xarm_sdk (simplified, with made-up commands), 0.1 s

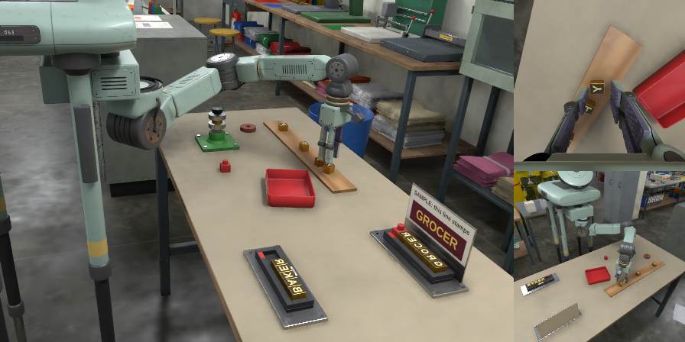R 755 -48 71, -1 0 -100, -88 -47 1, 37. Base. Camera 88 -1181 612, 33 84 -42, 94 -34 5
arm.set_servo_cartesian([755.0, -47.7, 71.1, 179.6, 0.0, -62.2])
arm.set_gripper_position(260)
base.move(0.0, 0.0, 0.0)

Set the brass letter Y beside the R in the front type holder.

arm.set_servo_cartesian([758.2, -44.9, 64.1, 179.6, -0.1, -61.3])
base.move(-0.1, 0.0, 0.0)
